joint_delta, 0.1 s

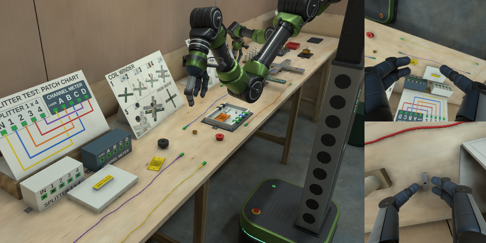R joints 21 40 49 -37 -81 -101, 646 -504 29, 0 4 -100, 12 99 4, 24, tips 0 -21 146, 12 20 147, -12 20 147. L joints 76 41 106 -18 -109 -164, 188 769 341, 0 0 -100, -23 97 0, 54, tips 0 36 134, 12 -35 135, -12 -35 136. Torso joints 637. Base. Camera -313 1597 785, 49 -74 -47, -83 -56 2

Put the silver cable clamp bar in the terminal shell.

R500504476498517513499t500500500i500499499m500499499
